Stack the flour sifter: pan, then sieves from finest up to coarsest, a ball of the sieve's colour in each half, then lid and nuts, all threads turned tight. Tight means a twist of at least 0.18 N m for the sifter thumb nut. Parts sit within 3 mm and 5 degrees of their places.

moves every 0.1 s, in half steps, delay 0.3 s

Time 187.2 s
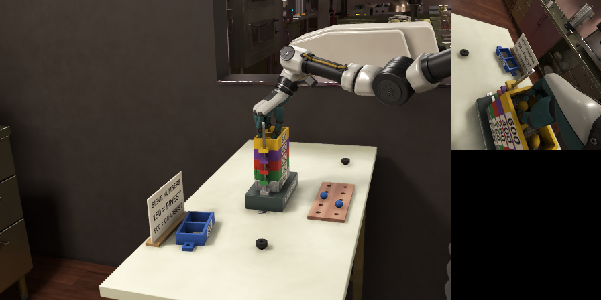C517 R527603601499600499408498461010t515530625i515566626m507545563r489543556l478541551e602557554

Rm500499505r500498504l500500503
R503492497
R503478497l501500502
R503460497
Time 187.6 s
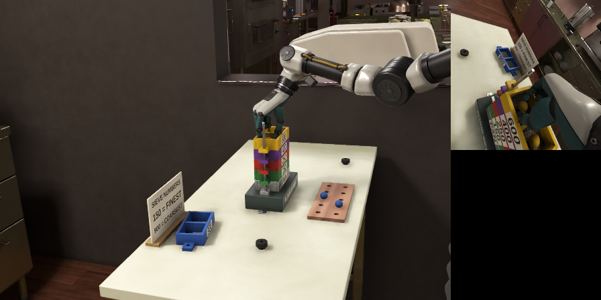C517 R527603601499600499408498461014t515527624i515568626m507544566r490542558l478541552e602557554

R499448496500506500500m500500502r500500502l500500502
R495444495500512500500m499501503r501498503l500500502
R485448495500520500500m499501504r501498503l501498503
R475452497500528500500m500500502r500499503l501498503
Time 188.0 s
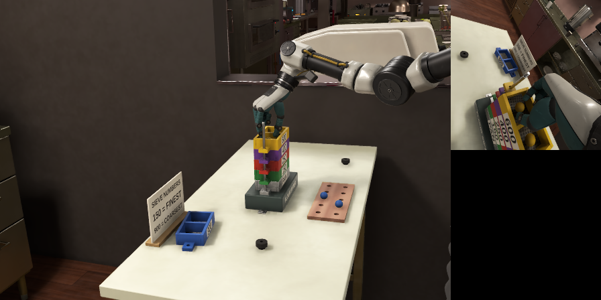C517 R526597601498600499407498462015t515526624i515568626m507543568r490541560l478541554e603556555

R464460496500534500500m500500502r500500502l501499503
R460466494500536500500m500500502r500500502
R451474492500536500500m500500502r500500502
R447478491502536498500m500500502r500501501l500500501
